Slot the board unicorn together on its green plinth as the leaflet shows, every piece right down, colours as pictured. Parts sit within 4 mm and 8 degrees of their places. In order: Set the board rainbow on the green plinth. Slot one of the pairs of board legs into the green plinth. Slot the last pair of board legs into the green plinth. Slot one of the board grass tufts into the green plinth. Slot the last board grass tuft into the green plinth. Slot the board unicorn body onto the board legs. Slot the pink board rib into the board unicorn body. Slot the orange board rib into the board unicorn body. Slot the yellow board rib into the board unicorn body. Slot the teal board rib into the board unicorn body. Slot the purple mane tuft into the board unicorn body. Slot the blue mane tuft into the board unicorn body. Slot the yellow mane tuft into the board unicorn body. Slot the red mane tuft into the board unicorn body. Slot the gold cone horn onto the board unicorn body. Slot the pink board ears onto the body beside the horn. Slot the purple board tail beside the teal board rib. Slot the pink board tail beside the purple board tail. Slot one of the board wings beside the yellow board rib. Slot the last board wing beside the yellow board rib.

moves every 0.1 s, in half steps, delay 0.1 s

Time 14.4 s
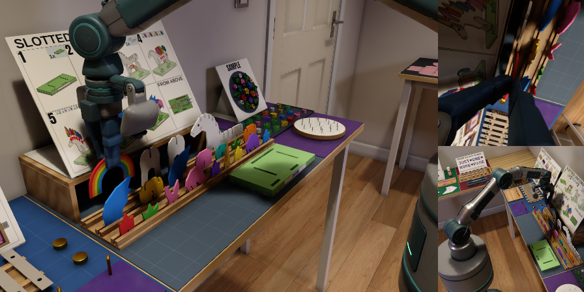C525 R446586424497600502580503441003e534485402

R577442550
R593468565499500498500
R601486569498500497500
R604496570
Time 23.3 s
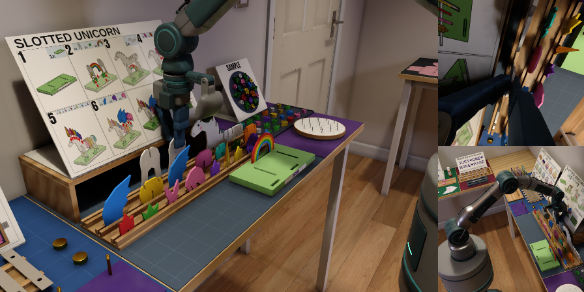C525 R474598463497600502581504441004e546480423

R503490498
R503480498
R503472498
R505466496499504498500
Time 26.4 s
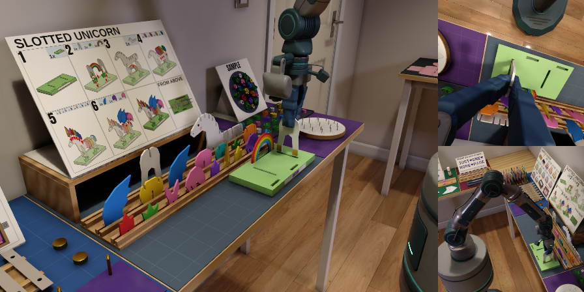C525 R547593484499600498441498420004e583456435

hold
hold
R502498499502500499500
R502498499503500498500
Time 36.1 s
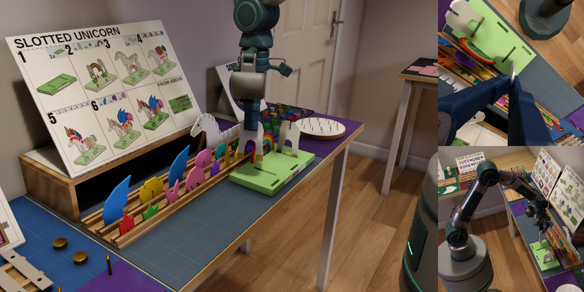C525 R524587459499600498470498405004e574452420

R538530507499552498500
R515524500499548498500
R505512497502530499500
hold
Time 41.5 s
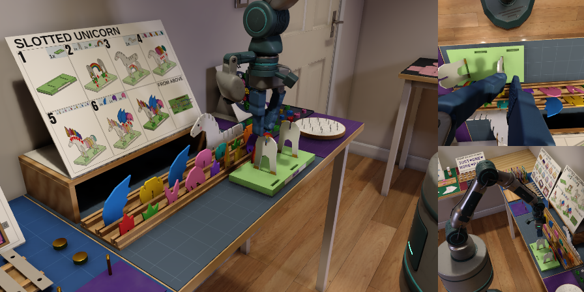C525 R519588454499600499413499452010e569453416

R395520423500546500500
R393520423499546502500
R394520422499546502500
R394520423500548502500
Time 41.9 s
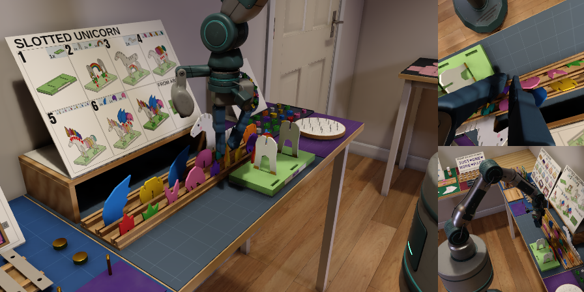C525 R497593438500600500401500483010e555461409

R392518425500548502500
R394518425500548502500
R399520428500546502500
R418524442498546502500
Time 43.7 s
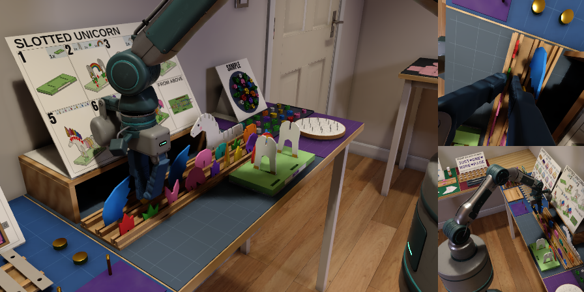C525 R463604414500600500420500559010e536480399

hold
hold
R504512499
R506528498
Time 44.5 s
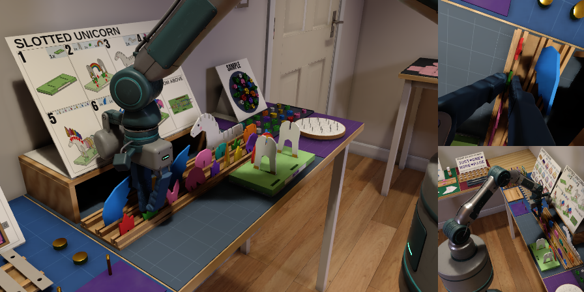C525 R464613414500600500420500559010e534485399

R504508499
R503500500500500503490
hold
R503496500500500500500
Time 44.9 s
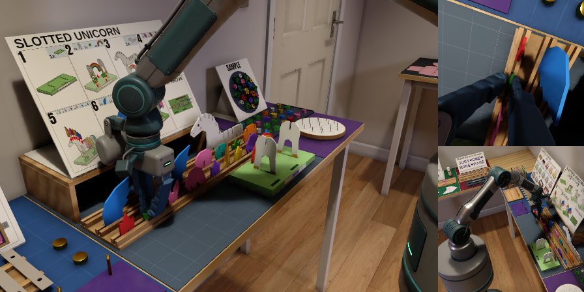C525 R464614414499600500420500559003e534485399

hold
R503496500
R503490500
R503482500
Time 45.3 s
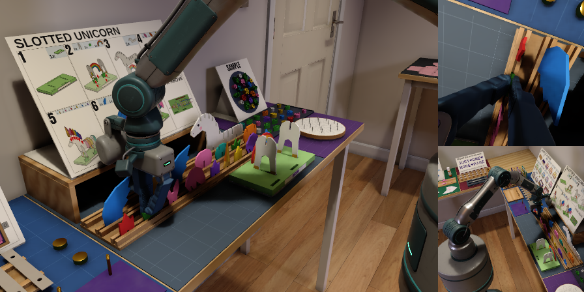C525 R464614414500600500420500559003e534485399

R503472500
R504466502
R507456502
R512448506
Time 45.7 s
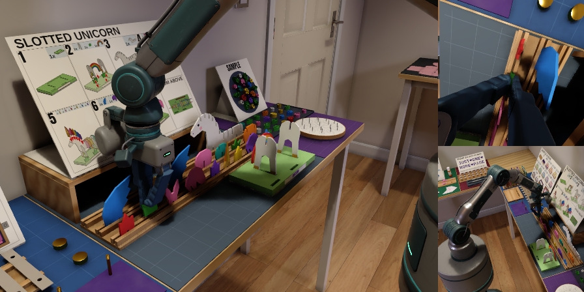C525 R465607414500600500420500559003e536481399

R534446515
R558454527500500500500
R586478541
R604500549
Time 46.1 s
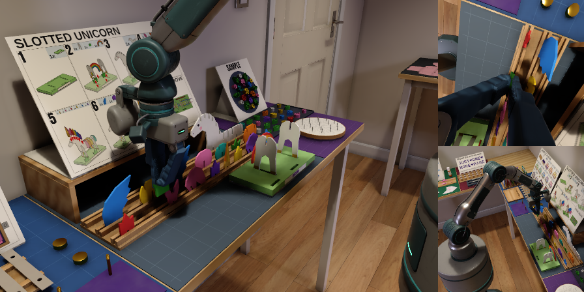C525 R476599419499600500420499559003e544470401

R615514554
R615516554502500499500
R617516553
R615516554
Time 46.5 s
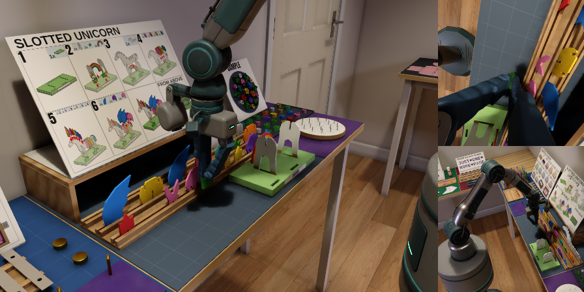C525 R500603430499600500419499559003e554462408

R615516554
R614516552502500499500
R607514550
R598514544
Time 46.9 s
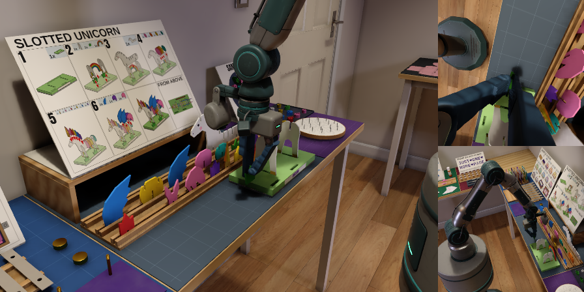C525 R523606442498600500420498559003e563458417

R571514532502500499500
R542514519
R518510507
hold
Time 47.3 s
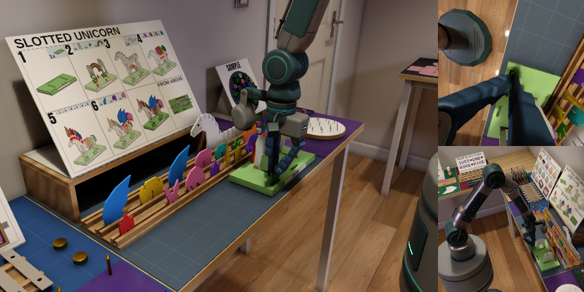C525 R534610447499600501420499559003e566458423

hold
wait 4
R500498497
hold
R500498497
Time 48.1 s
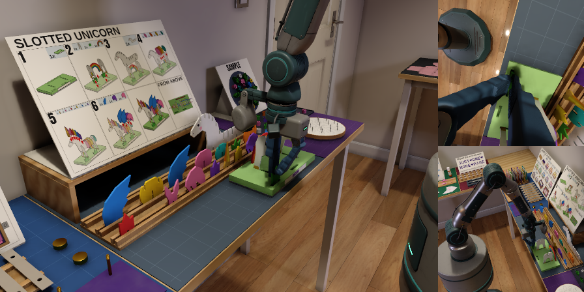C525 R533610446499600501419499559003e566458422

hold
hold
R502498499500502503500
hold
R502500499
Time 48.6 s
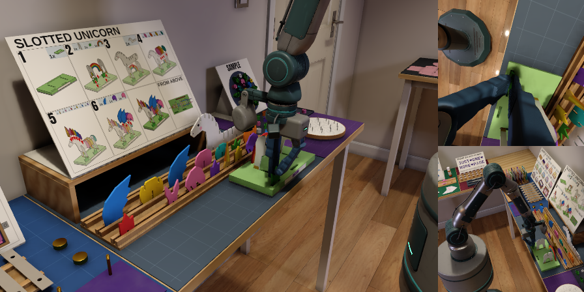C525 R533610446498600501420498560003e566458423

R500502497
R500506497
R502508499
R502506499
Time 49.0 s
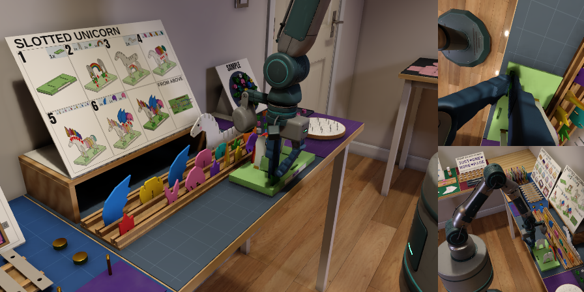C525 R533611446498600501420498560003e565459423

hold
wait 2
R502504499
R502508499
R502506499
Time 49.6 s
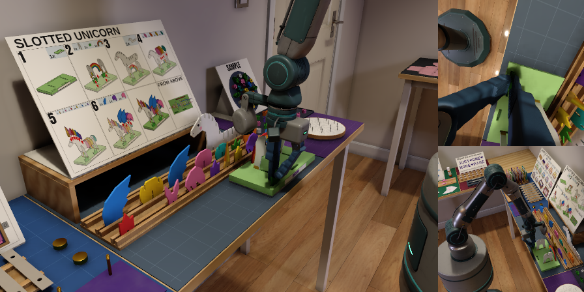C525 R533613446498600501420498560003e564461424

R502500499500500500510
R502500499500500500505
hold
hold
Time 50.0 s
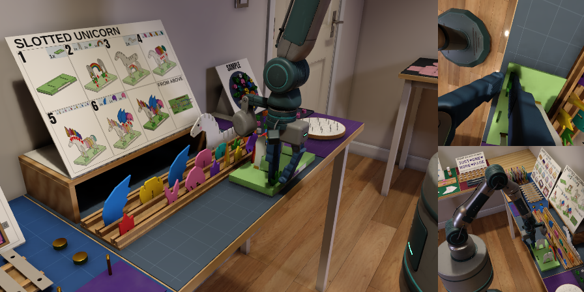C525 R533613446498600500420498560016e564461424

hold
hold
R499496498
R499486498
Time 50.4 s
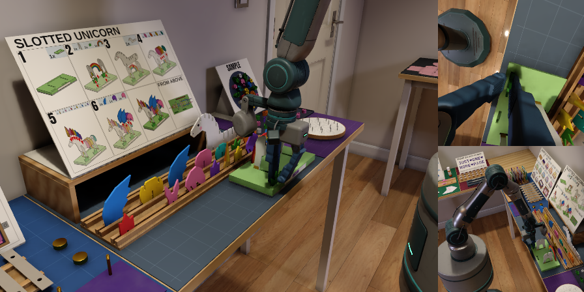C525 R533613446498600500420498560011e564461424

R500472500
R500454500
R502444499500496500500
R502442499500484500500
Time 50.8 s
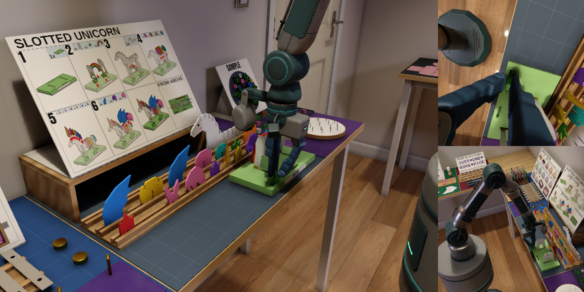C525 R533606447498600501420498560011e569455421

R500442500500466500500
R497432509499440498500
R493424520501418497500
R489436535501408497500
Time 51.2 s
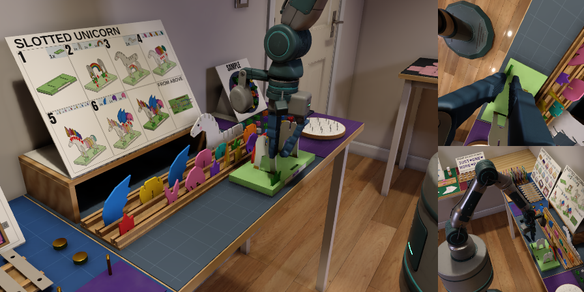C525 R532593448498600500405498530011e576448416

R486460544501406498500
R479486559502404498500
R476502568500404498500
R473512573501404498500
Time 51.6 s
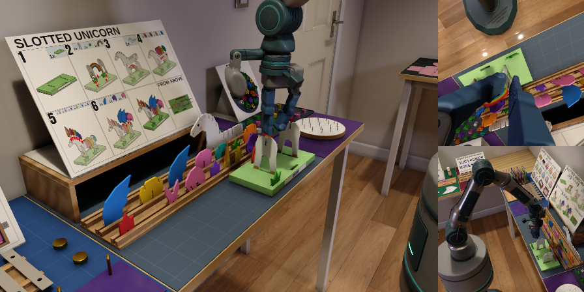C525 R528586459499600500408499462011e576451420

R471518577503404499500
R469520580504404501500
R468520581503404500500
R468520581504404500500
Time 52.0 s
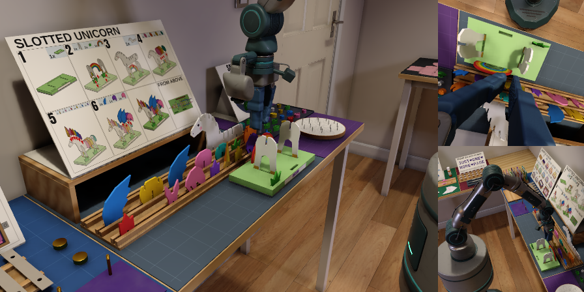C525 R522591476500600500455500411011e570460430

R469524579504404500500
R472528569504404501500
R478532559504404502500
R484534536504404503500
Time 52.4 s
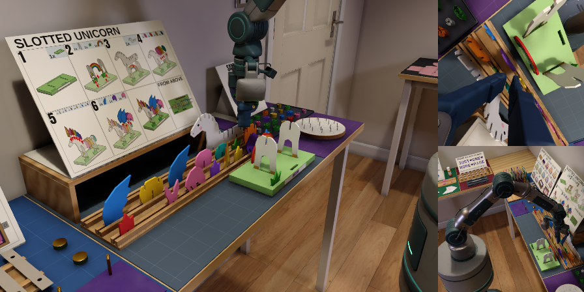C525 R515597492499600501524501403011e566472440

R492532518504408501500
R497526505503424502500
R499518502503446502500
R500510497503472500500
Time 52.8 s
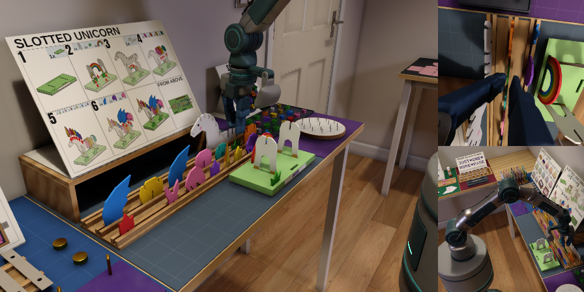C525 R513603496497600501576503435011e565477443

R500502497
hold
hold
hold
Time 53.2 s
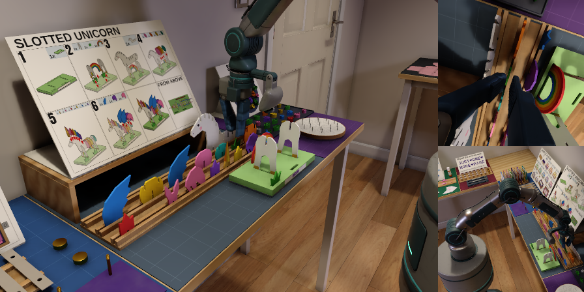C525 R513604496497600502580503441011e564477443

hold
R499512498
R497526500500498500500
R497534500
R499532498
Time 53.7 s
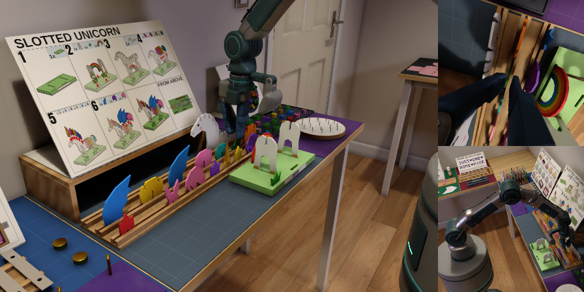C525 R513608497498600502581503441011e563480444

R500526497
R499516498
R499508498
R500500500501500502489
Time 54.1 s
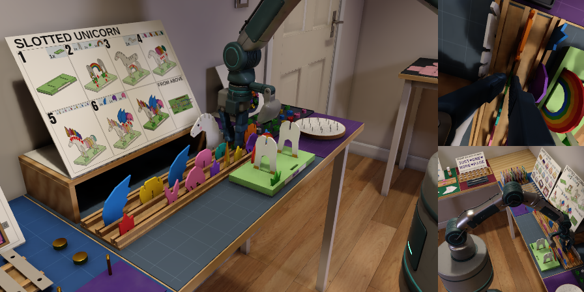C525 R512614497498600502581503441011e561483446

hold
hold
hold
R500496497
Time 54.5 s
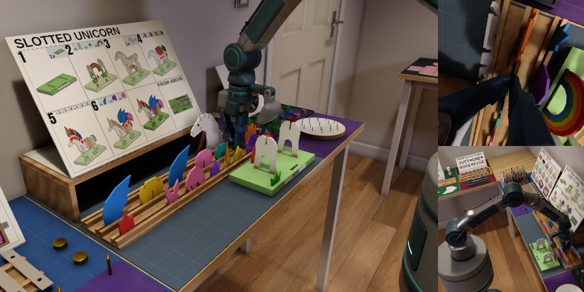C525 R512614497497600502581504441003e562483446

R502490496
R502480496
R502472496
R502466496
R504456495
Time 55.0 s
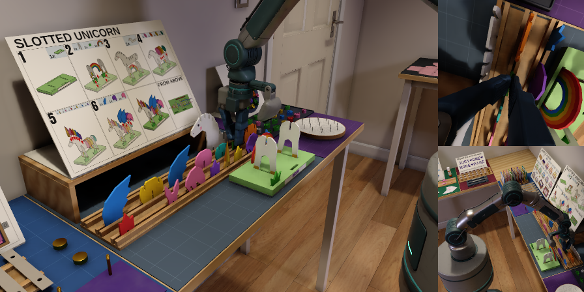C525 R513610497497600502581504441003e563480444

R507442492499500498500
R523428481
R541422465498500497500
R567434443
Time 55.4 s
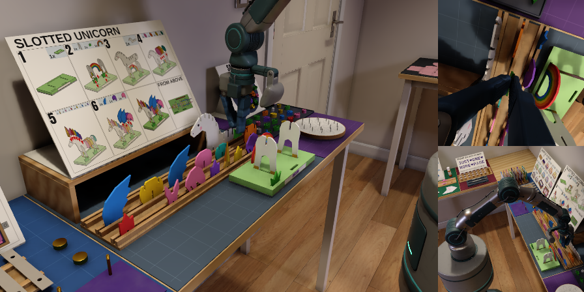C525 R516598494497600502581503441003e568469439

R585456427498500497500
R595476417498500497500
R596488414496500495500
R591510421
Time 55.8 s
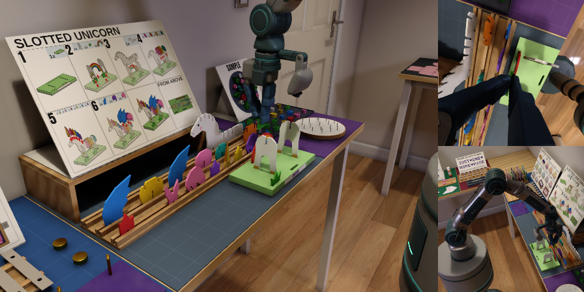C525 R534590479499600501581502441003e579454429

R581534431496502495500
R558562450
R532580469
R514574485
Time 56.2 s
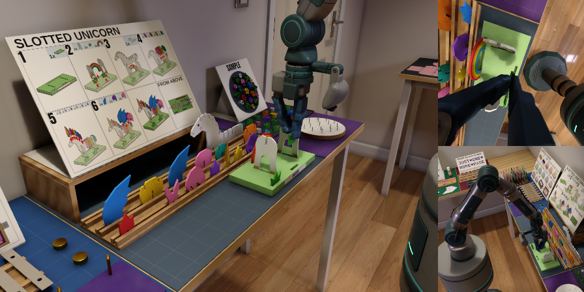C525 R548599467501600499580499440003e579455431

R505554494
R504526495500500500500
hold
hold
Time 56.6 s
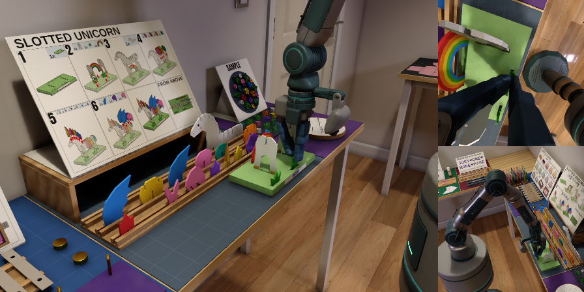C525 R549609466501600499580498440003e576459434

hold
R499498498499500498500
R499500498
R499502498
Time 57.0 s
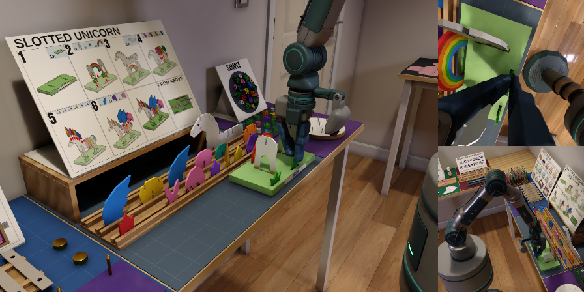C525 R549609466502600498580497440003e576460435

R500502497
R500504497
R500508497
hold
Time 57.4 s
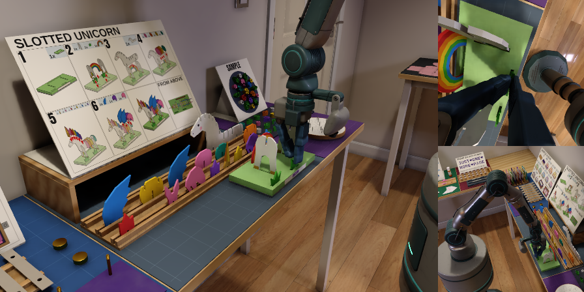C525 R549611466502600498580497440003e575461435

hold
hold
R502498499
hold
R502502499
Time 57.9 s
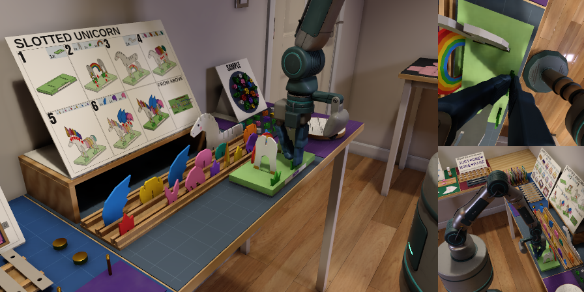C525 R549611466502600498580497440003e575461436

R500508497
R500508497
hold
R500500497500500500510
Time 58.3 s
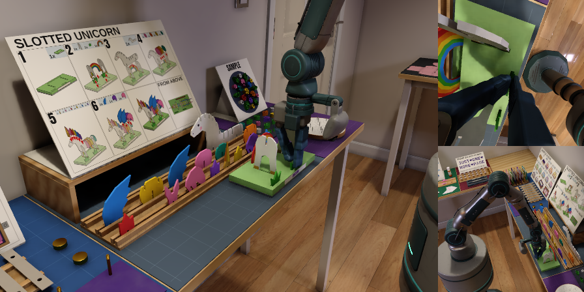C525 R549613466502600498580497440003e574462436

R500500497500500500505
hold
hold
hold
hold
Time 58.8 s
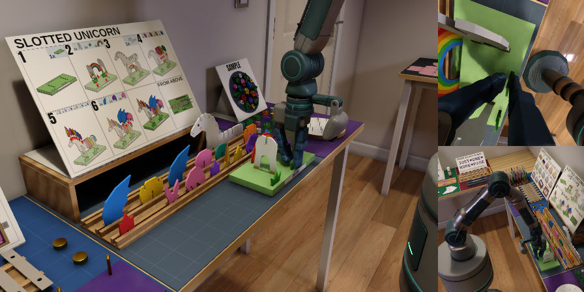C525 R549613466502600498580497440011e574462437

R502490499
R503480498
R504466495
R502452496
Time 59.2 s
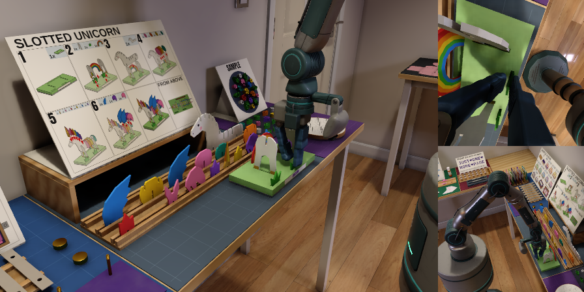C525 R549611466502600498580497440011e576460435

R494450499
R484460505
R461468514501500502500
R434468525
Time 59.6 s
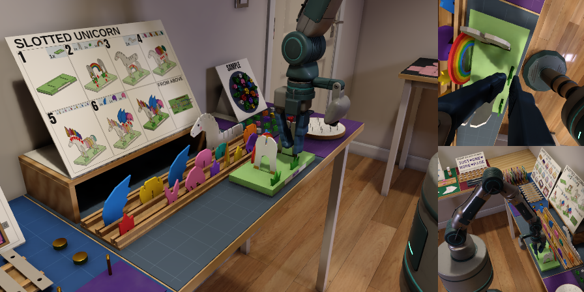C525 R547602467502600498580497440011e578456431

R414464532
R402460536
R399460539
R396458538
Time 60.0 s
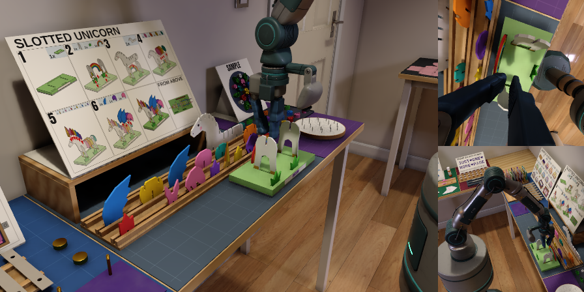C525 R528594474502600498580498440011e571460430

R399458539502500503500
R399458539
R402460536
R410464533
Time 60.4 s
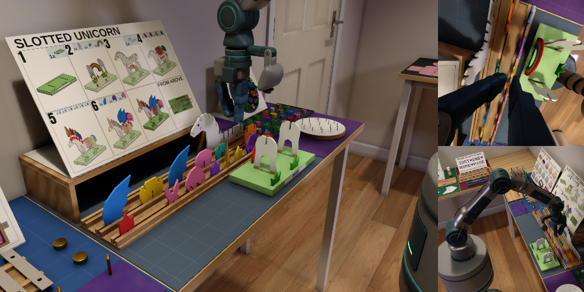C525 R506586483501600499580498440011e563468432

R429474526
R455488516502500503500
R478498507
hold
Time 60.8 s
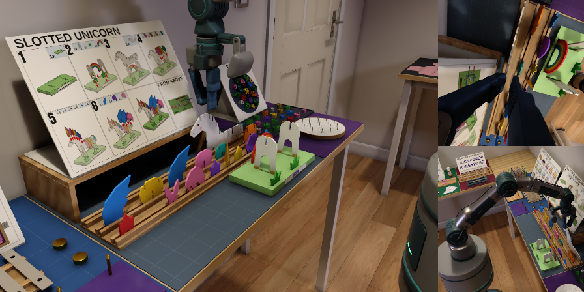C525 R493582488501600500580499440011e558474434

hold
R502498499
hold
R502506499500498500500
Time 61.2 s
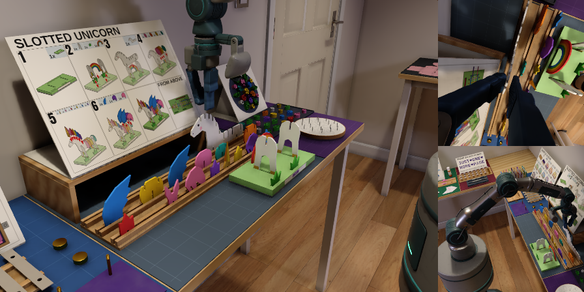C525 R492582488500600500580500440011e558474434

R502520499
R502532499
R502538499
R502536499
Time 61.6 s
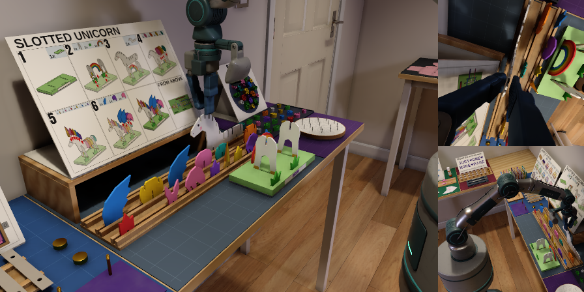C525 R492587488500600500581500441011e556477435

R502526499
R500512497501498502500
R502504496
R500498497500500500489
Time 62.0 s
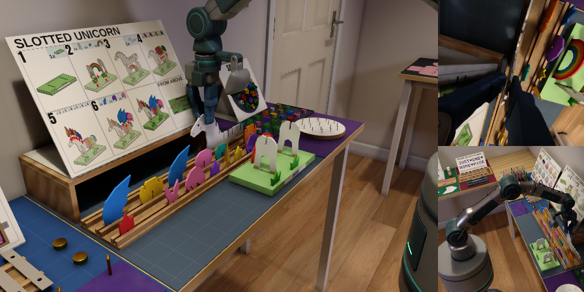C525 R492593488500600500581500442011e556479436

hold
hold
hold
hold
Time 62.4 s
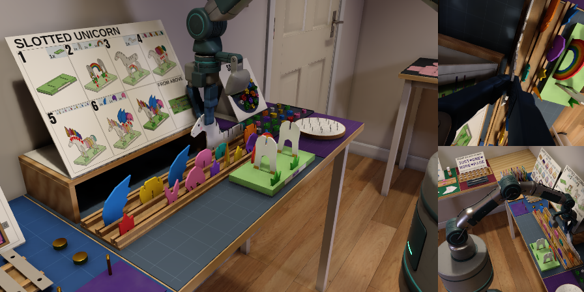C525 R492593488500600500581500442004e555479436

hold
R502492496
R502486496
R503476498
R503470498
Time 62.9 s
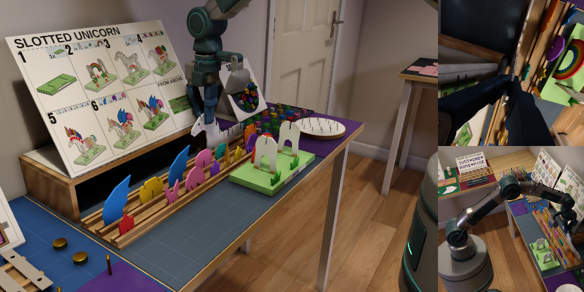C525 R492591488500600500581500442004e556478436

R504460495
R505452494
R517446480
R539442462
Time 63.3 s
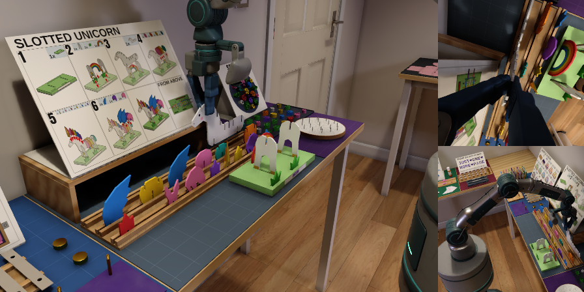C525 R493583488500600500581500441004e559472433

R558444440
R575448426499500498500
R580454419
R581456418498500497500
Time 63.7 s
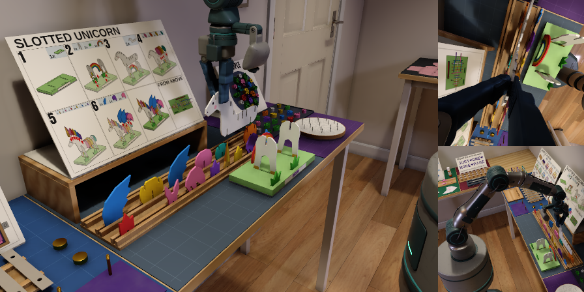C525 R506572475499600500581501441004e571455422

R578460420
R574462426498500497500
R559472439
R539488459498502497500
